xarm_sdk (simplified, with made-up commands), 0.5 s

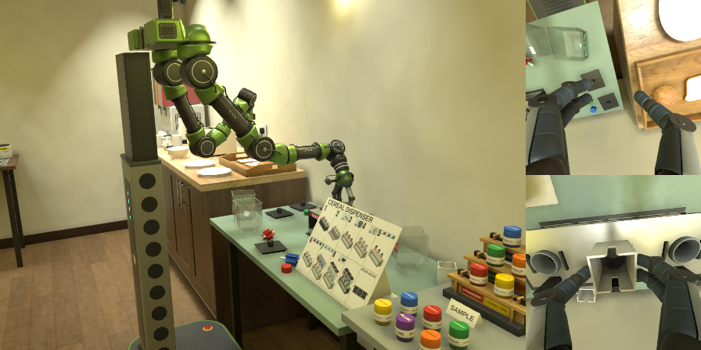R 654 -300 915, 1 1 -100, 0 100 1, 58, tips 0 -38 145, 12 38 147, -12 37 147. L 505 367 1131, 0 0 -100, 32 95 1, 59, tips 0 38 145, 12 -38 146, -12 -38 147. Base. Camera -431 -1948 1494, 39 89 -22, 91 -41 -4
right.set_servo_cartesian([653.7, -300.3, 914.7, 179.4, 0.5, -179.9])
right.set_gripper_position(392)
right.move_thumb(0.0, -37.7, 144.9)
right.move_index(11.5, 37.5, 146.6)
right.move_middle(-11.5, 37.5, 146.6)
left.set_servo_cartesian([504.9, 367.1, 1130.9, 179.7, 0.0, 161.2])
left.set_gripper_position(400)
left.move_thumb(0.0, 38.3, 144.9)
left.move_index(11.5, -38.3, 146.4)
left.move_middle(-11.5, -38.0, 146.7)
base.move(0.0, 0.0, 0.0)

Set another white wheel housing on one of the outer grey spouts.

right.set_servo_cartesian([653.8, -301.0, 933.5, 179.4, 0.5, -179.9])
right.set_gripper_position(439)
right.move_thumb(0.0, -41.1, 144.9)
right.move_index(11.5, 40.5, 146.6)
right.move_middle(-11.5, 40.5, 146.6)
left.set_servo_cartesian([505.0, 367.1, 1130.9, 179.7, 0.0, 161.2])
left.set_gripper_position(401)
left.move_thumb(0.0, 38.6, 145.0)
left.move_middle(-11.5, -37.9, 146.2)
base.move(0.0, -0.1, 0.0)
